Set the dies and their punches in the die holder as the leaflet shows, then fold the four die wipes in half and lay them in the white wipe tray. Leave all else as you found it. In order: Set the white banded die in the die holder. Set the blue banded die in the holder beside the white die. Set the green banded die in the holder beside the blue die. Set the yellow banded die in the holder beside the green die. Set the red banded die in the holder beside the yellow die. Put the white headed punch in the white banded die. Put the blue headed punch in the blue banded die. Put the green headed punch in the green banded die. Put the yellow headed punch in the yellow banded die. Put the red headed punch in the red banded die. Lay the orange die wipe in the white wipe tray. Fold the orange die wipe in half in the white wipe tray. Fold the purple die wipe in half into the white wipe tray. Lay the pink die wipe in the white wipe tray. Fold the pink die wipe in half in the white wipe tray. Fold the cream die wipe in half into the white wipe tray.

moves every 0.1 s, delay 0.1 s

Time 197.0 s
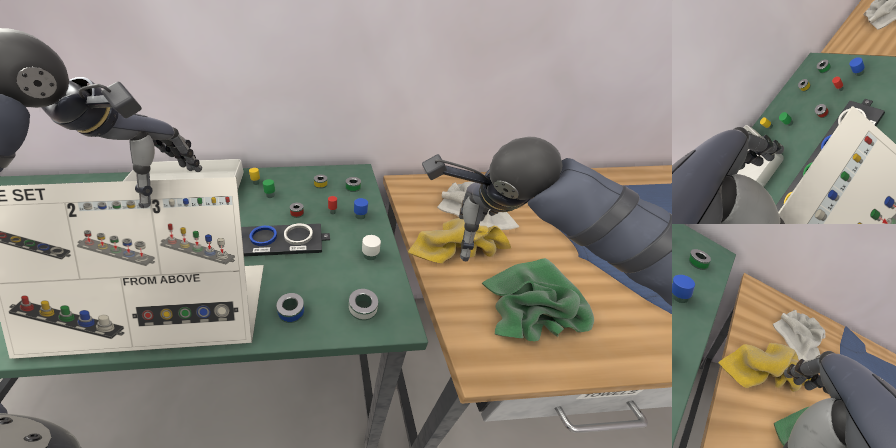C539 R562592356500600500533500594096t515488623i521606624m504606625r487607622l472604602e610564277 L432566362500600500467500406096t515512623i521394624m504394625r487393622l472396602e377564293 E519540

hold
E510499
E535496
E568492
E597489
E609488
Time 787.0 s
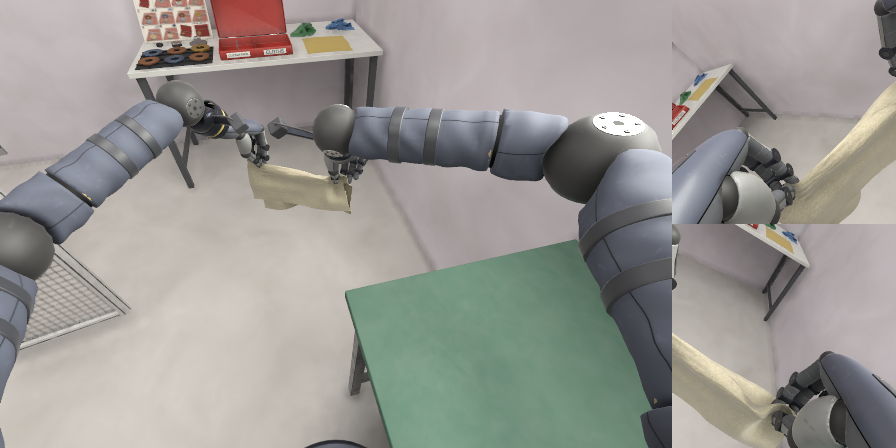C547 R502604381496600507522494597000t516545622i521558626m503555625r487549621l473551609e572547318 L457605396509600502452506413000t515453621i523444626m504446625r487451621l473450609e402570306 E500548

B498500533
B498500525
R502499500 Lt505472483 B499500517
R503499500 L502500500 B500500508
L502500501 B496500502
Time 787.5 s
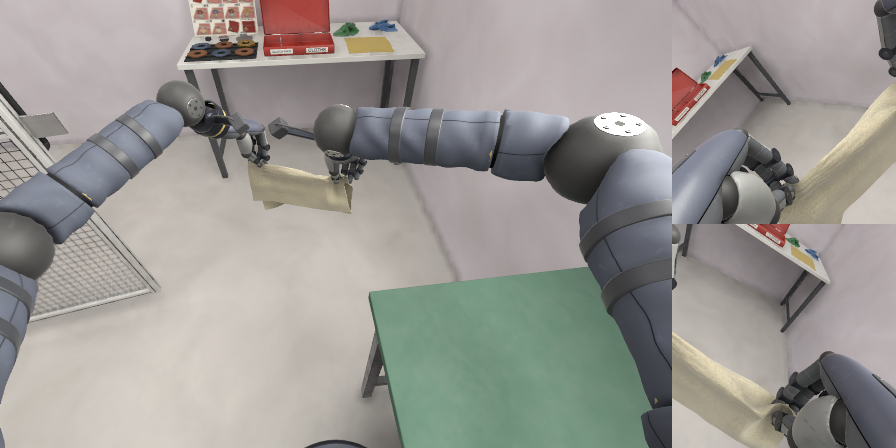C547 R503604381496600507522494597000t516545622i521558626m503555625r487549621l473551609e572547318 L457605396509600502452506413000t516453621i523444626m504446625r487451621l473450609e402570306 E500548

B487500499
B475500499
B463500500
B453500501
B445500501
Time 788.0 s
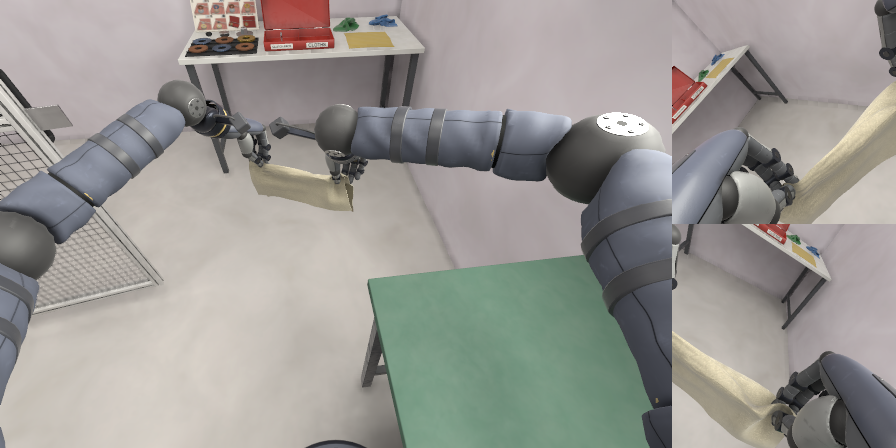C548 R503605380496600507522495597000t516545622i521558626m503555625r487549621l473551609e572546315 L457606395509600501452506413000t516453621i523444626m504446625r487451621l473450609e402569303 E500548

B440500501
B437500501
B436500501
B438500500
R500501501 B443500500
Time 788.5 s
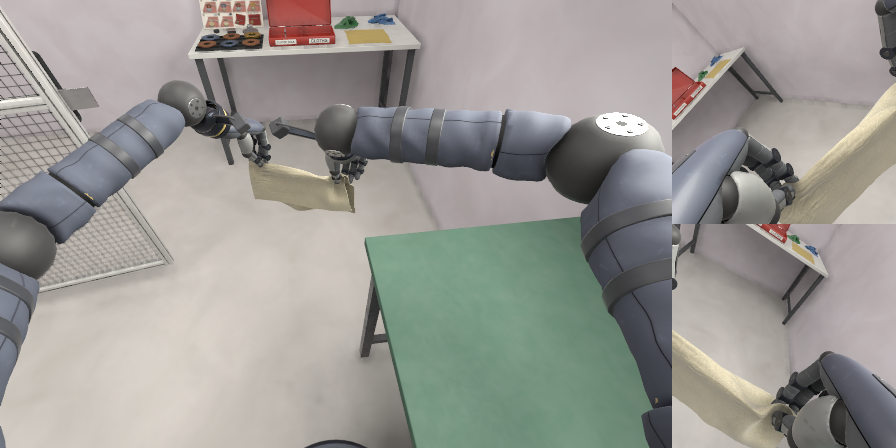C547 R503604381496600507522494597000t516545622i521558626m503555625r487549621l473551609e572547318 L457605397509600502452506413000t515453621i523444626m504446625r487451621l473450609e402570306 E500548

B449500500
B457500500
B467500500
B479500500
B491500500
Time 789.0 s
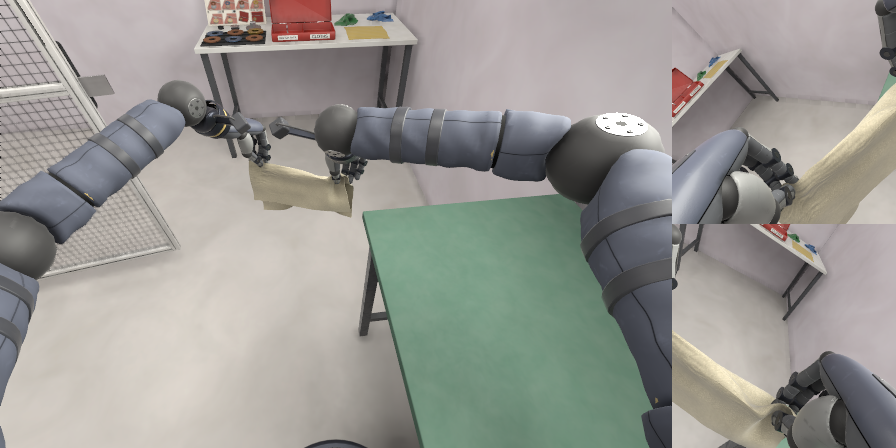C547 R503604381496600508522493597000t516545622i521558626m503555625r487549621l473551609e572547319 L457604397509600503452507413000t515453621i523443626m504446625r487451621l473450609e402570308 E500548

B499500496
B502500490
B502500483
B501500476
L502498498 B502500469
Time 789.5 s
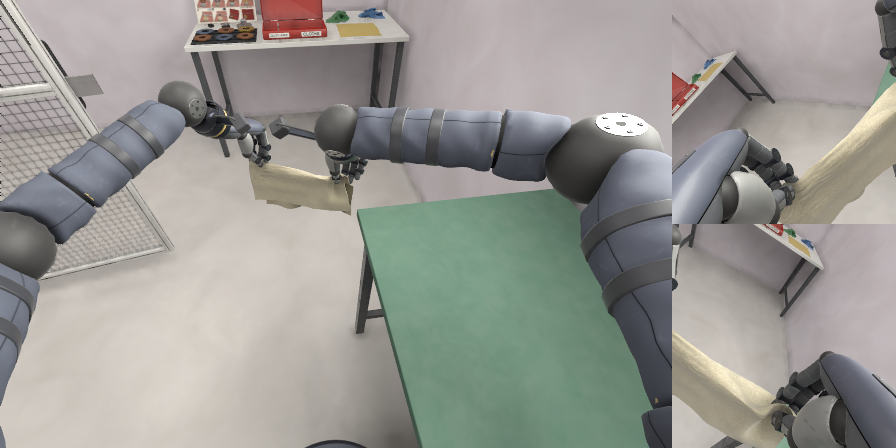C547 R503604381496600507522494597000t516545622i521558626m503555625r487549621l473551609e572547317 L458605397509600502452506413000t515453621i523444626m504446625r487451621l473450609e402570306 E500548

R502499499 B503500463
L501500501 B503500457
B503500452
L501500500 B504500446
R502499498 B504500441
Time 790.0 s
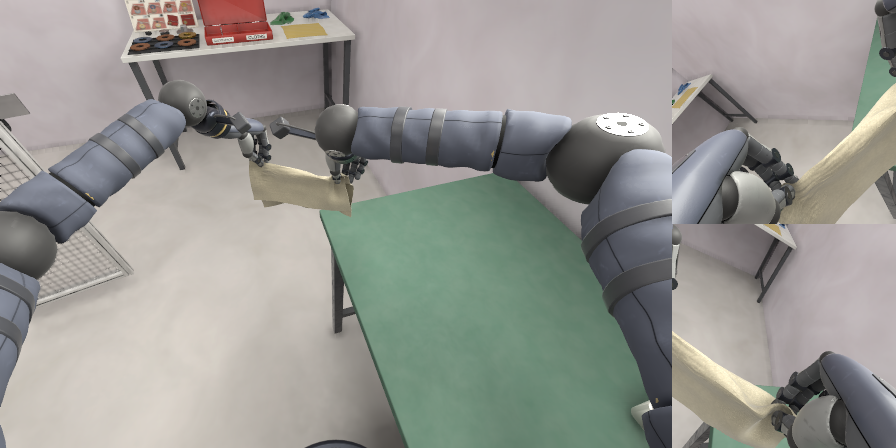C547 R503604381496600507522494597000t516545622i521558626m503555625r487549621l473551609e572547317 L458605397509600502452506413000t515453621i523444626m504445625r487451621l473450609e403570306 E500548

B504500436
B505500432
R501500500 L501500500 B505499429
B505499425
B505499422
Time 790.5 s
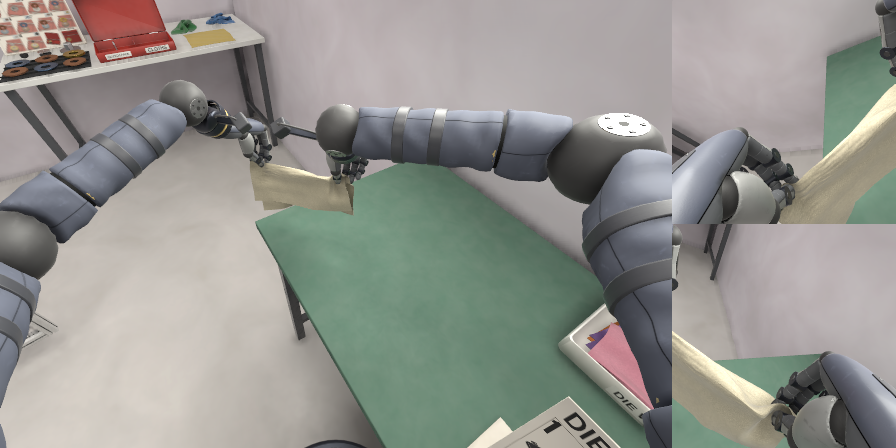C547 R503604381496600507522494597000t516545622i521558626m503555625r487549621l473551609e573547317 L458605397509600502452506413000t515452621i523444626m504445625r487451621l473450609e403570306 E500548

B506499420
B506499419
B506499418
L500499500 B505499417
B505499417
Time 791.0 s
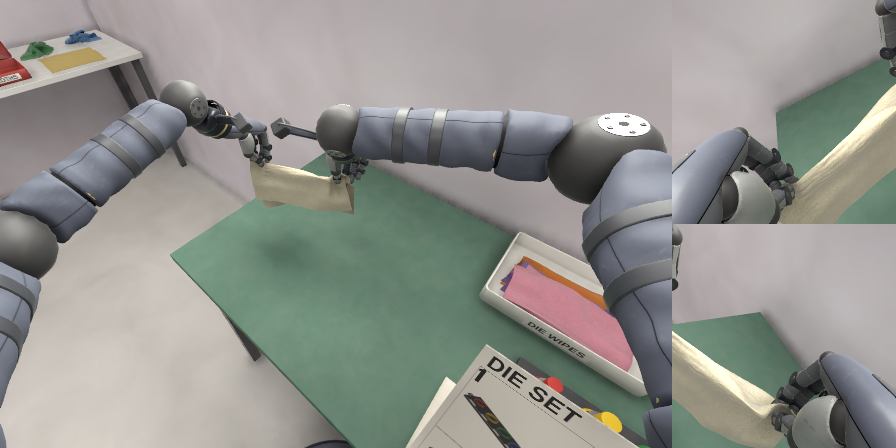C547 R503604381496600507522494597000t516545622i521558626m503555625r487549621l473551609e573547317 L458605397509600502452506413000t515452621i523444626m504445625r487451621l473450609e403570306 E500548

R501499499 B506499418
B506499419
B505499421
B505499424
B505499427
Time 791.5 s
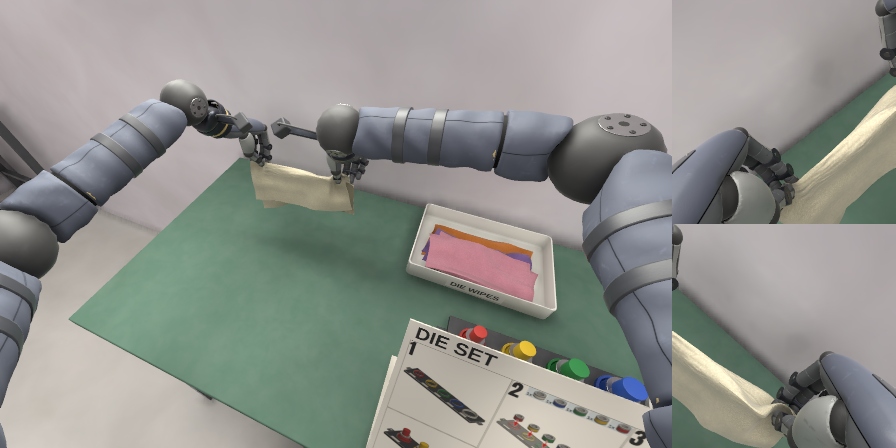C547 R503604381496600507522494597000t516545622i521558626m503555625r487549621l473551609e572547317 L458605397509600502452506413000t515452621i523444626m504445625r487451621l473450609e403570306 E500548

Lt505473484 B505499430
B504499434
L499500499 B504499439
B504499443
B503499448
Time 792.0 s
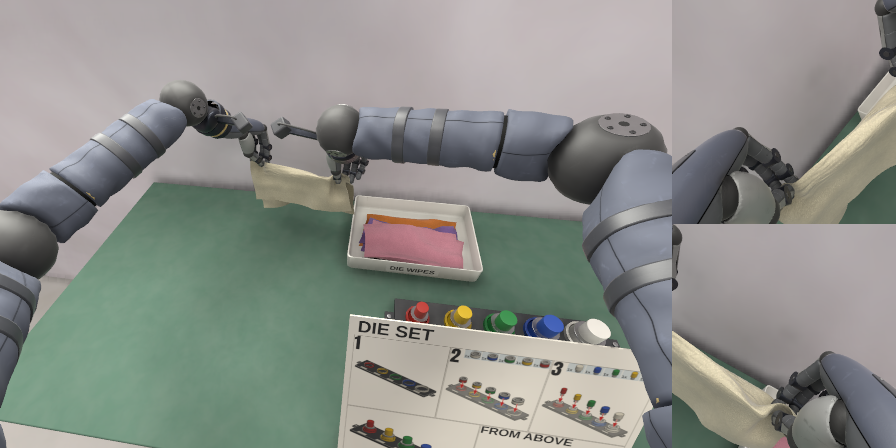C547 R503604381496600507522494597000t516545622i521558626m503555625r487549621l473551609e572547318 L458605397509600502452506413000t515452621i523444626m504445625r487451621l473450609e402570306 E500548

R499500499m501489495 B502499454
B502499460
L498499499 B502499466
Rt504530482 B502499473
R499500500 B501499480
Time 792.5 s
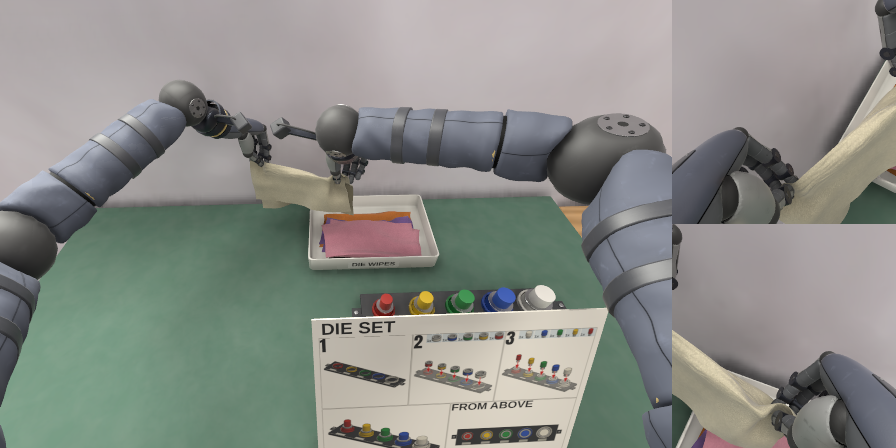C547 R503604381496600507522494597000t516545622i521558626m503555625r487549621l473551609e572547318 L458605397509600502452506413000t515452621i523444626m504445625r487451621l473450609e402570306 E500548

B501499486
R498499499 L498500499 B500499493
hold
hold
hold
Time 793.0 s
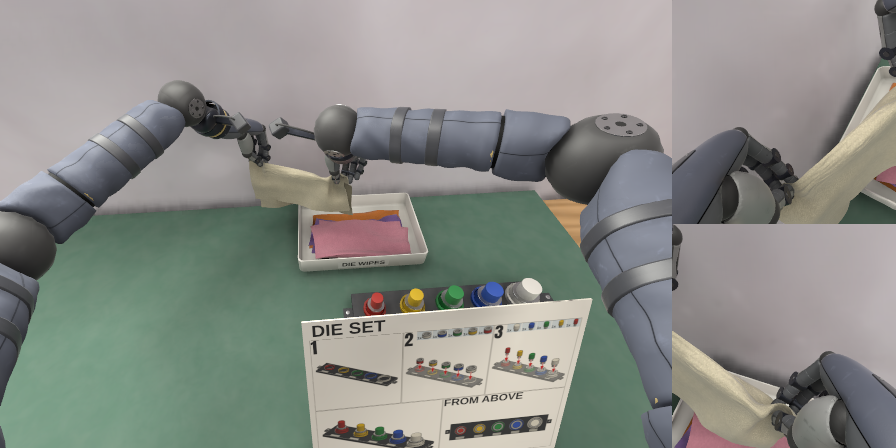C547 R503604381496600507522494597000t516545622i521558626m503555625r487549621l473551609e572547318 L458605397509600502452506413000t515452621i523444626m504445625r487451621l473450609e402570306 E500548

hold
B500500500
hold
hold
hold
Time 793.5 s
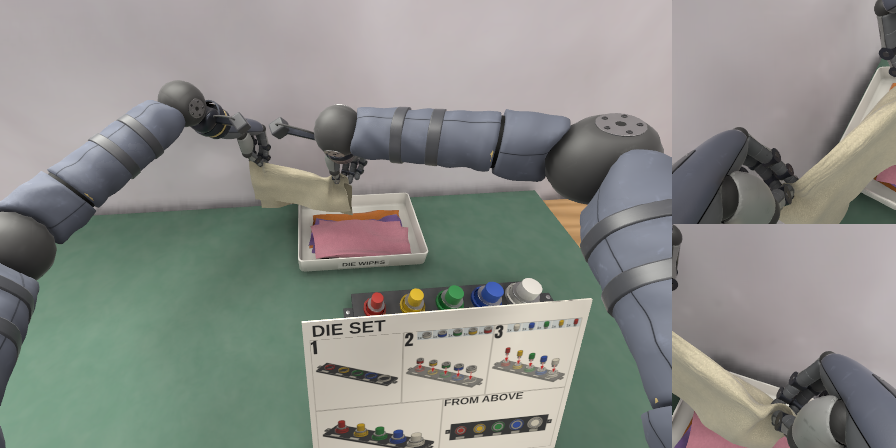C547 R503604381496600507522494597000t516545622i521558626m503555625r487549621l473551609e572547318 L457605396509600502452506413000t515452621i523444626m504445625r487451621l473450609e402570306 E500548

hold
hold
hold
hold
hold
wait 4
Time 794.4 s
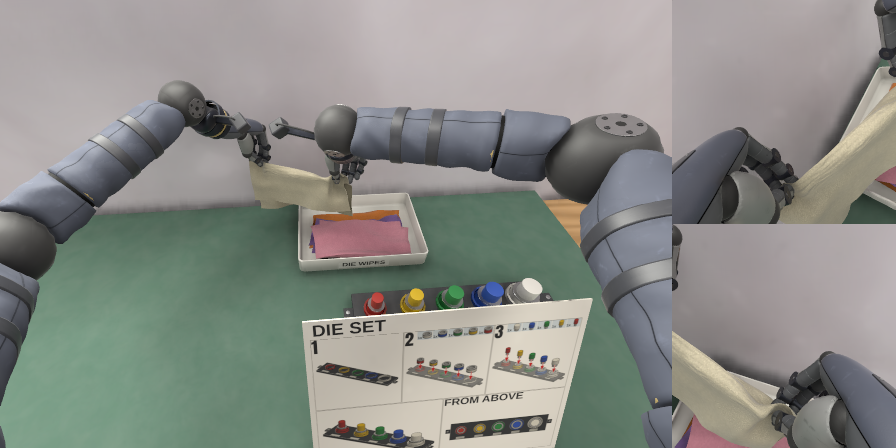C547 R503604381496600507522494597000t516545622i521558626m503555625r487549621l473551609e572547318 L458605396509600502452506413000t515452621i523444626m504445625r487451621l473450609e402570306 E500548

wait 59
R501500499 L501500499
R503501499500499500500 L503500498500499500500
R507502499500498500500 L506501496500498500500
R510503498500497500500 L509502494500497500500
R514504497500496500500 L513503492500496500500
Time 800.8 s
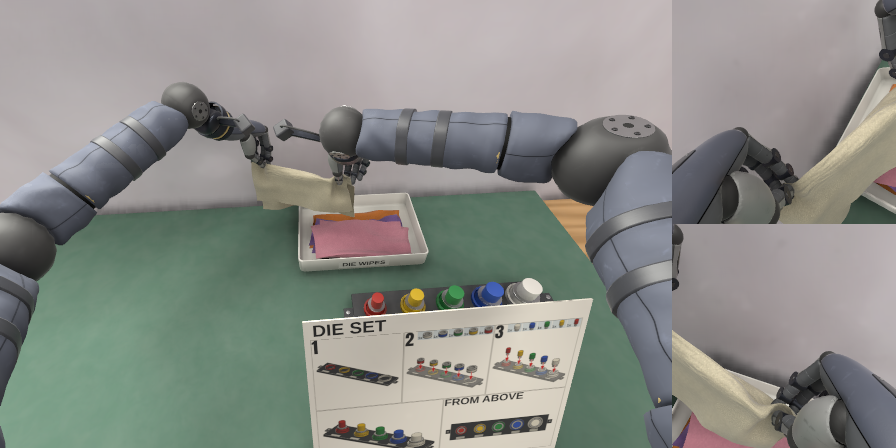C547 R505605380496600507520494598000t516545622i521558626m503555625r487549621l473551609e575547317 L460606395509600502455506411000t515452621i523444626m504445625r487451621l473450609e402570306 E500548

R517505497500495500500 L516503490500495500500
R520506496500494500500 L519504487500494500500
R523507496500493501500 L521505486500493500500
R524508496500492500500 L522505486500493500500
R524508496500492500500e525501490 L523505485500493501500
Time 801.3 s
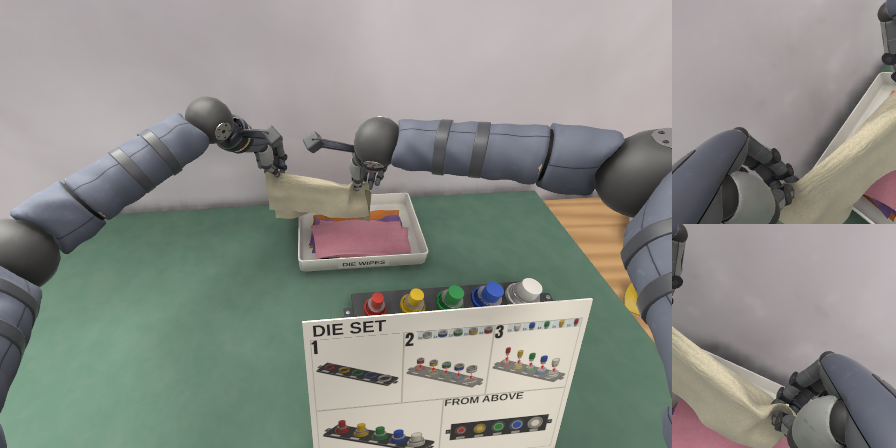C547 R516609378495600507507494600000t516545622i521558626m503555625r487549621l473551609e588549313 L470608388509600504465506406000t515452621i523444626m504445625r487451621l473450609e403573306 E500548

R524508496500493500500e524499489 L522505485500493501500
R524507496500493500500 L522505486500493500500
R523507495500493500500 L522505486500493500500
R524507496500493501500 L522504486500492500500
R524508496500493501500 L522506485500492500500
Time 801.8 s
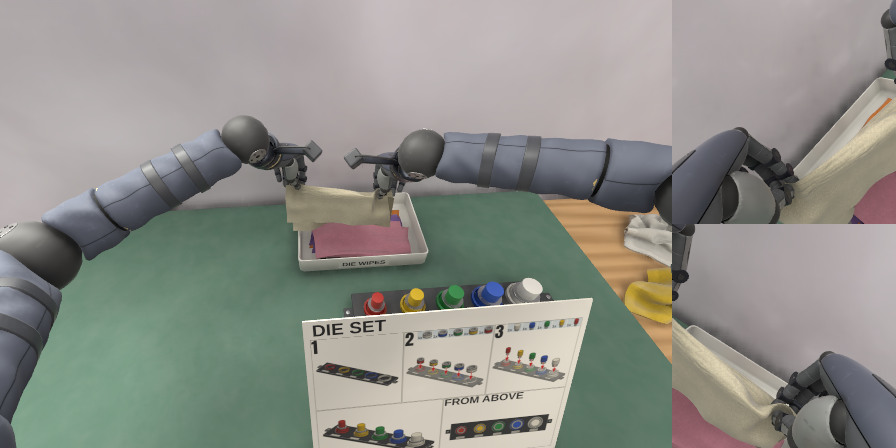C547 R529613376493600506494493600000t516545622i521558626m503555625r487549621l473551609e602550306 L482611380508600505479506402000t515452621i523444626m504445625r487451621l473450609e408576307 E500548

R524508496500493500500 L522505486500493500500e513503505
R521507496500493500500 L520504488500494500500e513501506
R518506497500494500500 L516503490500495501500
R514505497499496500500 L512503491500496501500
R511503498500497500500 L509502493500496500500
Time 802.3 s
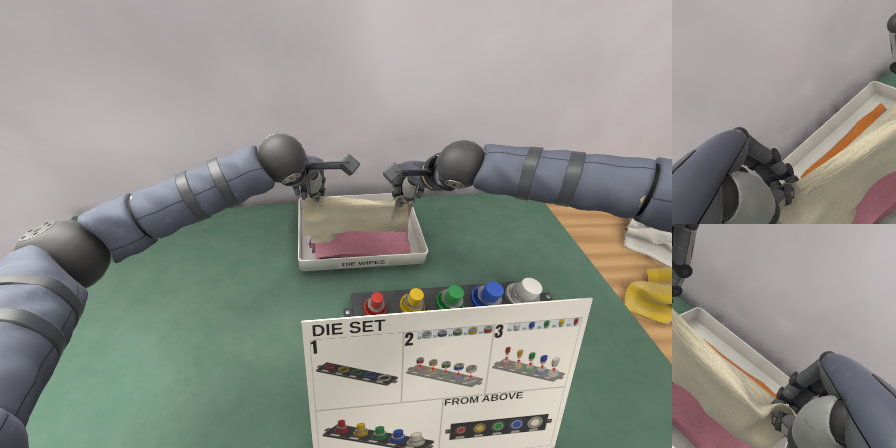C547 R540616374492600505482494598000t516545622i521558626m503555625r487549621l473551609e611552299 L492613374506600506490507401000t515452621i523444626m504445625r487451621l473450609e414578310 E500548

R507502499500498500500 L506502495
R505501499 L504501497
hold
hold
R500500500 L499500500
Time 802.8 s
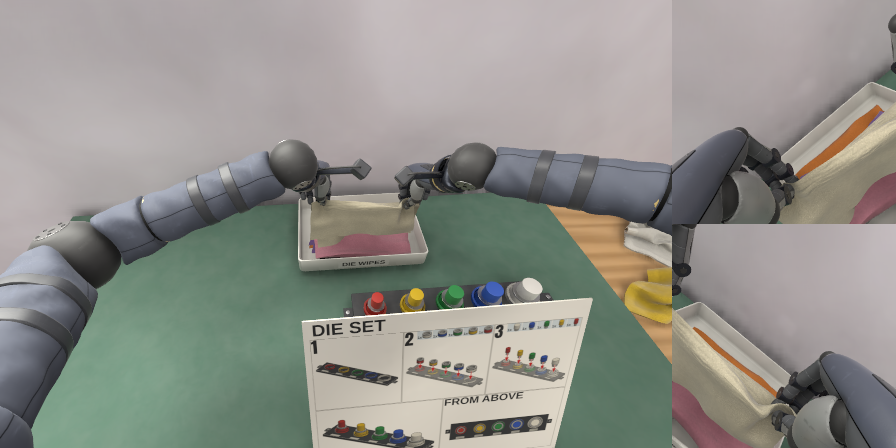C547 R542617374492600505480494598000t516545622i521558626m503555625r487549621l473551609e612552298 L495614372507600506492506401000t515452621i523444626m504445625r487451621l473450609e416579310 E500548

L499500500500499500500
hold
hold
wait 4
R501501500500499499500 L500501500
R501502499 L500502500
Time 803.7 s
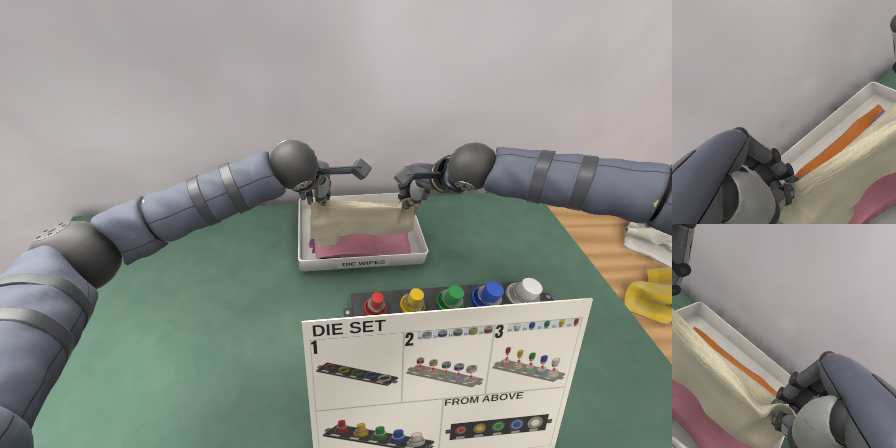C547 R542617374493600505480494598000t516545622i521558626m503555625r487549621l473551609e612552298 L494614372507600506493506400000t515452621i523444626m504445625r487451621l473450609e417579310 E500548

R500504499500500500500 L499504501499500500500
R500506498 L499506501
R500508497 L499509502
R501509497499500500500e500500500 L499512502
R501510497 L499512502499500500500
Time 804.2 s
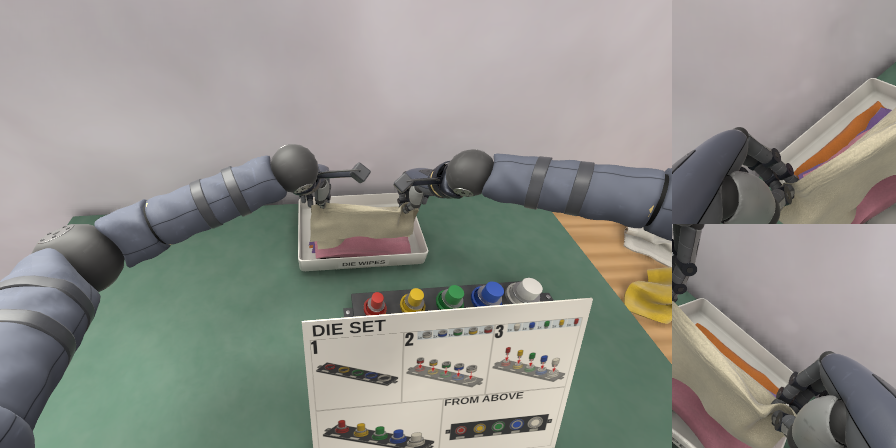C547 R542621372492600504480494598000t516545622i521558626m503555625r487549621l473551609e612553298 L494618373506600505493506400000t515452621i523444626m504445625r487451621l473450609e417581310 E500548

R500510497 L499512503
R500511496499499499500 L499512503
R500511497 L499512503
R500511499 L499512503
R501511501 L499512503499500500500
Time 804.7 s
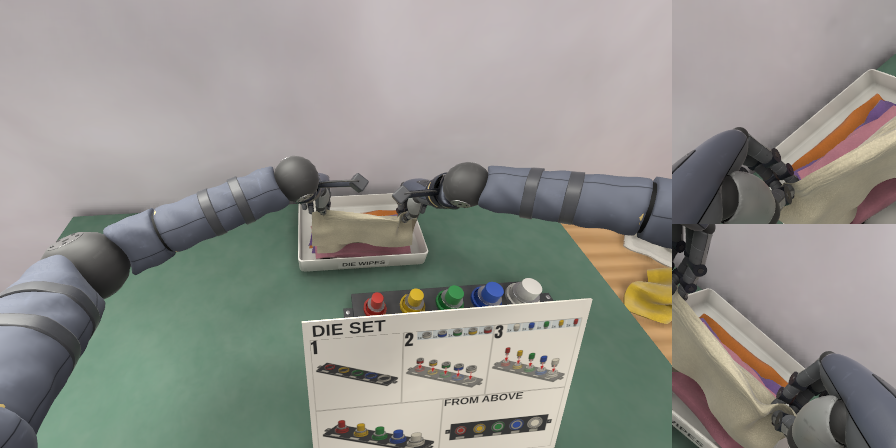C547 R542627371493600503479496598000t516545622i521558626m503555625r487549621l473551609e612556298 L494625375506600504493504400000t515452621i523444626m504445625r487451621l473450609e418583309 E500548

R501510504 L499510504
R500509508 L499509504
R500508510 L499508504
R500507510499500500500 L498507504
R500506510 L498507504
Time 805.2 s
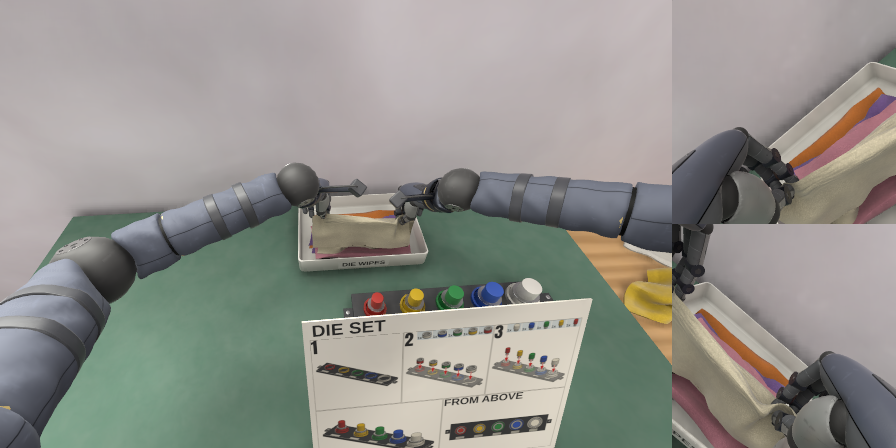C547 R542632375493600502479496598000t516545622i521558626m503555625r487549621l473551609e609558300 L494630377506600503493504400000t515452621i523444626m504445625r487451621l473450609e419585309 E500548

R500506511 L499507504499500500500
R500506511 L499506505
R500506511 L499506505
R500506511499500500500e491499507 L498506506
R500506511 L498506507e502498502
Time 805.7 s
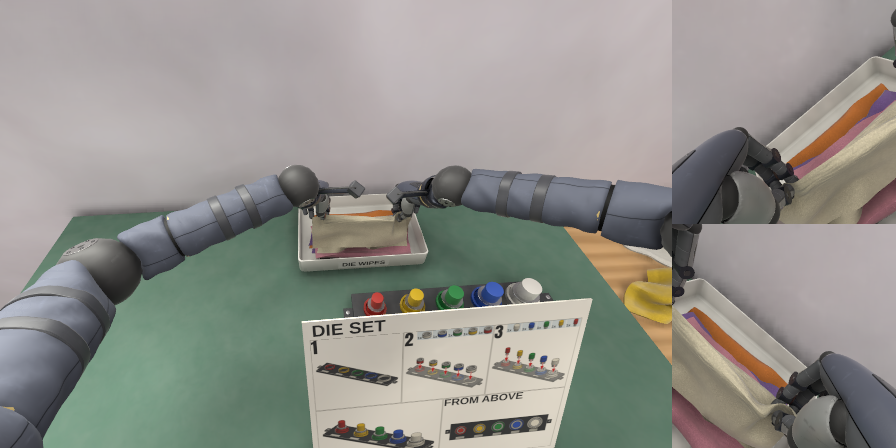C547 R541635381493600501478497598000t516545622i521558626m503555625r487549621l473551609e604559303 L494633380506600502493502400000t515452621i523443626m504445625r487451621l473450609e421586309 E500548

R500505511 L498505509499500499500
R500505511 L499505510
R500505512 L499506510
R500505512 L499505511
R500505511499501499500 L498505511
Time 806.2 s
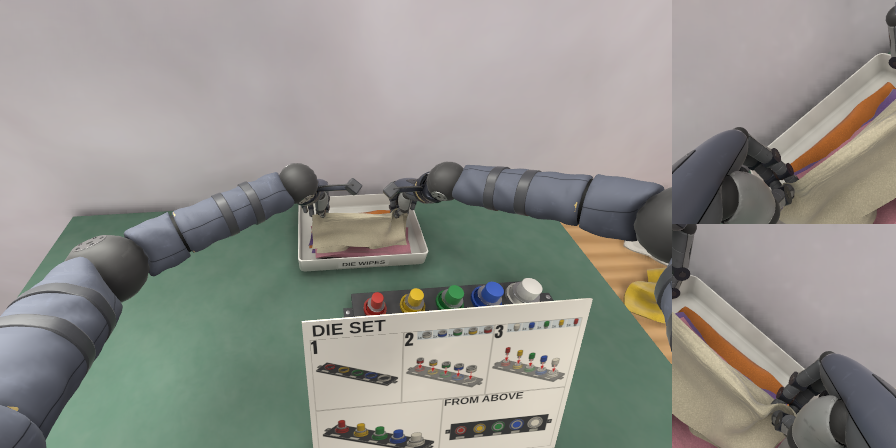C547 R541638387493600501479498598000t516545622i521558626m503555625r487549621l473551609e599561306 L493636385507600501492501400000t515452621i523443626m504445625r487451621l473450609e424585310 E500548

R499505511 L498505510499500500500
R500504510500500500500 L498504509
R500503507 L499503507
R501502505500500500500 L500502504
R501501503 L500501503
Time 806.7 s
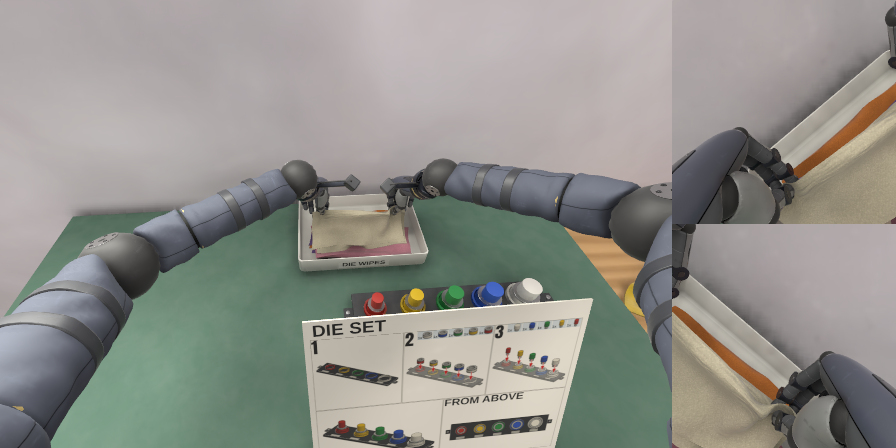C547 R541641391493600499479499598000t516545622i521558626m503555625r487549621l473551609e595563309 L493639389507600500492500400000t515452621i523443626m504445625r487451621l473450609e427585311 E500548

hold
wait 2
R500500501 L499501500
R500501502 L499502501
R500503502 L499503503
R500504503 L499504504
